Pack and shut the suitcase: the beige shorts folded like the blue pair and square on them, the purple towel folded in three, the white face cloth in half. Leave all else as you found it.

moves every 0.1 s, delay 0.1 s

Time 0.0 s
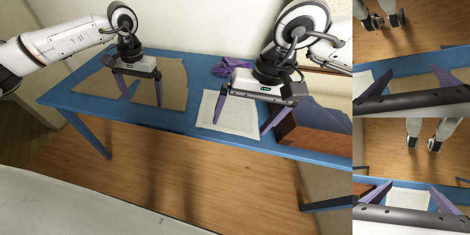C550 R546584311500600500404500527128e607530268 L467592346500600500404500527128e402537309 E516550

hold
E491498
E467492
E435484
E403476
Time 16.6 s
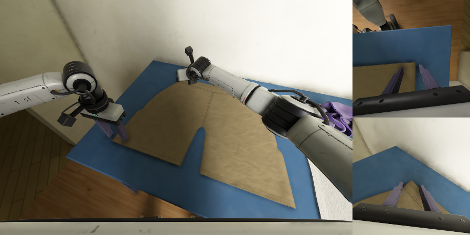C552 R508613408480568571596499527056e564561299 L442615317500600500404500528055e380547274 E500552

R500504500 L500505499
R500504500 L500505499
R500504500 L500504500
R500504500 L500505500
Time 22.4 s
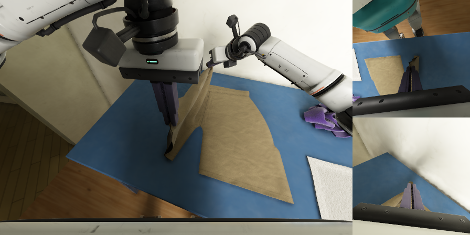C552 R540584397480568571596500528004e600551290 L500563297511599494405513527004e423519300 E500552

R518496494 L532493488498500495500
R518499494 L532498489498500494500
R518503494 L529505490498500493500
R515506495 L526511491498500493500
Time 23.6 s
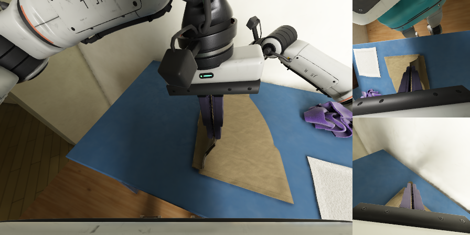C552 R553585392480568570596500528004e608552284 L521565289525596489407527526004e433523302 E500552

hold
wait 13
R503501499 L506503498499500498500
R506502498501500500500 L513506496499501496500
R509504497 L519510494499501495500
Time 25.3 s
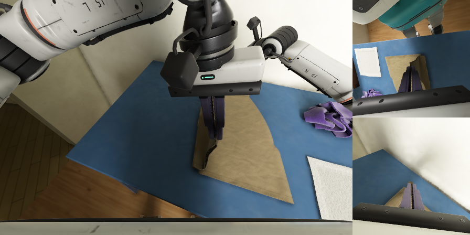C552 R554585392480568571596500528004e610552283 L524566289528595488408530526004e434525302 E500552

R512506496 L522512492499500494500
R513506495501500500500 L523514493499500494500
R512507495 L522515493498500494500
R512510496 L521516492498500493500
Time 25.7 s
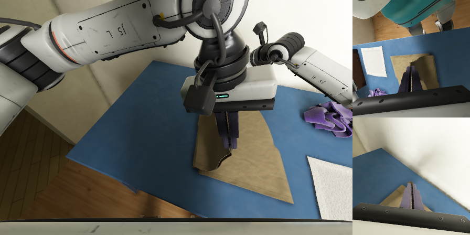C552 R559588390480567572596500527004e613553279 L534572285536592486411538526004e438531303 E500552

R511510496 L520517493498500494500
R511510496 L520517493498500494500
R511510496 L520517493498500494500e506513499
R512510496 L519518493499500494500
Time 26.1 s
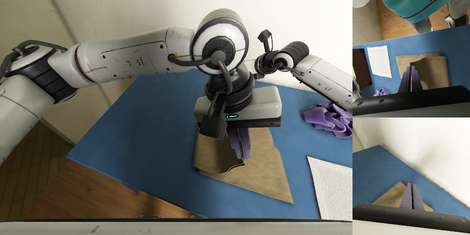C552 R564593388480567572596500528004e616555275 L543581282544588484415547525004e441539303 E500552

R512511496 L519518492499500494500
R511512496 L519519492498500495500
R511510496 L518518494498500495500
R511510496 L518518494498500495500
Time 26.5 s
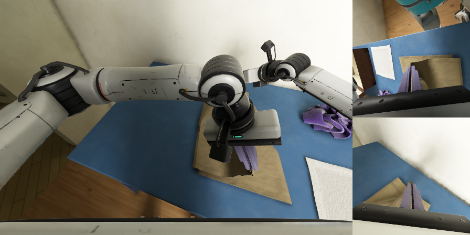C552 R569599386480567572596500527004e619556272 L551590279551584482419554524004e444547302 E500552

R511511497 L518519493498500495500
R511511497 L518519493498500495500
R510511496 L518519494499500495500
R510511496 L518518493499500494500
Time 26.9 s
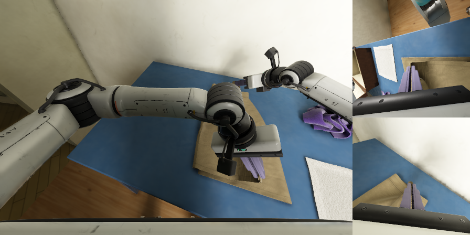C552 R574604384480567572596500528004e621557269 L559599276557580479423560522004e447554300 E500552

R511511497 L517519493498500495500
R511511497 L517519494498500495500
R510511497 L517519494498500495500
R510510497 L516518494499500495500
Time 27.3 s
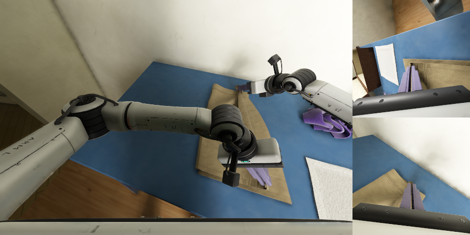C552 R579609383480567572596500528004e622558266 L567607274563575477428566521004e450562297 E500552

R509510497 L514517494499500496500
R506508498 L511512495499500497500
R503504499 L507508497499500498500
R502502500
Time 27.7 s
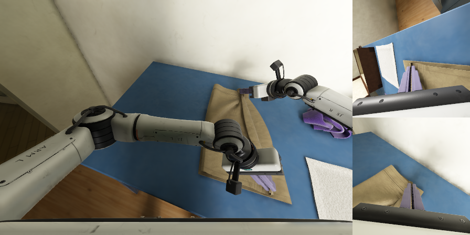C552 R582612382480567572596500528004e623558264 L572613272566571477431570520004e453567294 E500552

hold
hold
hold
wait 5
R500500500500501500536 L501500499500500500530
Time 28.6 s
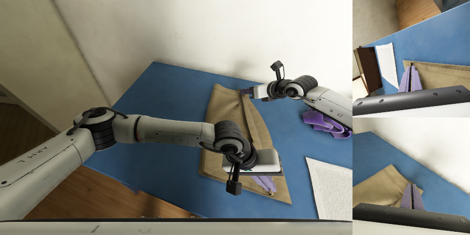C552 R582612382480567571596500528004e623558264 L572613272566571477431570520004e453567294 E500552

hold
hold
hold
hold
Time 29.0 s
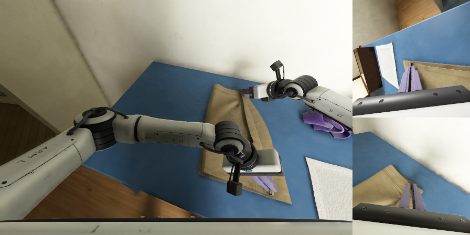C552 R582612382480567572596500527029e623558264 L573613272566571477431570520024e453567294 E500552

hold
R500501500500499500503 L498504501500500501504
R505499498 L501502500
R513497494500500500506 L505499497500500501508
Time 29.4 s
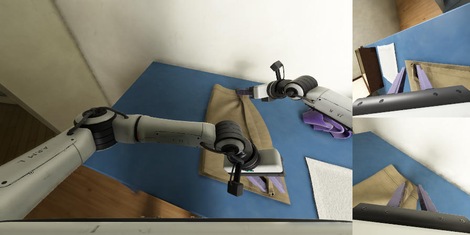C552 R583612382480567572596500527043e623558264 L573612271567571477432571520037e454567294 E500552

R519492488 L507491496
R523486484500500500504 L506483498500500501505
R523480482 L503476502500500500500
R520477481500500500503 L501475504500500500504
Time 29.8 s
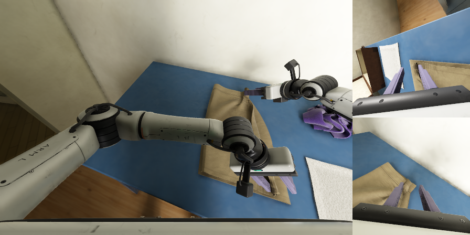C552 R592606375480567572596500527053e629553256 L576605271566571477432570520049e456563295 E500552

R519477480498498499500 L499477507499497503500
R519480478496496497500 L498479509498494507504
R519482477494494496500 L495482512498492510500
R520482476494493495505 L491483515498491511503
